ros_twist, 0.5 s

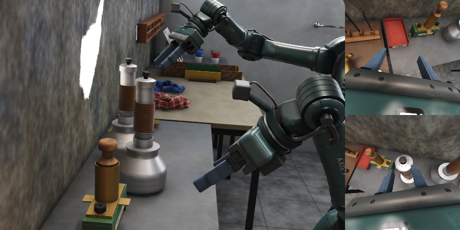R 619 -47 1194, 64 34 -69, 46 -89 -1, 41. L 484 495 1107, 66 -27 -70, -39 -92 0, 78. Base. Camera 527 1148 1393, 4 -96 -28, -100 -6 6

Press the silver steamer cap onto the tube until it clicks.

right_twist: {linear: {x: -0.181, y: -0.061, z: 0.013}, angular: {x: 0.00, y: 0.00, z: 0.00}}
right_gripper: {position: 0.041}
left_twist: {linear: {x: 0.000, y: 0.000, z: 0.000}, angular: {x: 0.00, y: 0.00, z: 0.00}}
left_gripper: {position: 0.078}
cmd_vel: {linear: {x: 0.000, y: 0.000}, angular: {z: 0.000}}
